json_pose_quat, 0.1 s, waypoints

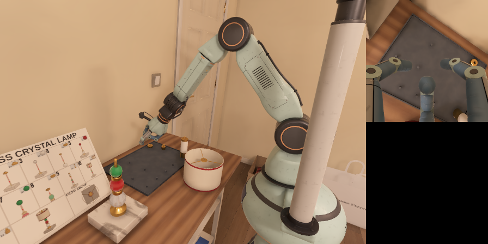R 584 59 173, 53 9 -84, 6 -100 -7, 44, tips 0 -36 140, 30 17 147, 18 -10 95. Base. Camera 13 726 612, 46 -81 -35, -86 -51 7
{"arm": {"position": [0.584, 0.059, 0.173], "rotation": [0.043, -0.960, -0.018, -0.277], "gripper": 0.044, "thumb": [0.000, -0.036, 0.140], "index": [0.030, 0.017, 0.147], "middle": [0.018, -0.010, 0.095]}, "base": [0.000, 0.000, 0.000]}

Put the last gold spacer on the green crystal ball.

{"arm": {"position": [0.636, -0.015, 0.145], "rotation": [-0.017, -0.951, 0.111, -0.287], "gripper": 0.045, "index": [0.029, 0.017, 0.147], "middle": [0.018, -0.010, 0.096]}, "base": [0.000, 0.001, 0.001]}
